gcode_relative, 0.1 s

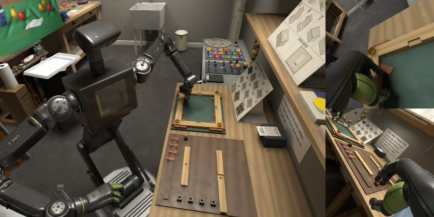R 382 -221 152, 8 50 -86, 14 85 51, 36, tips 15 22 124, 24 72 125, 6 72 125, -10 40 66, -22 39 59. L 59 600 60, 0 0 -100, 83 -56 0, 19, tips 15 -23 125, 15 -70 126, 6 -44 74, -10 -40 66, -22 -39 60. Base. Camera 840 -385 926, -57 54 -61, 70 71 -3

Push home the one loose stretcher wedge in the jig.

T1 G91 G1 X0.0 Y0.0 Z0.0 A0.0 B0.0 C0.0 S35.6
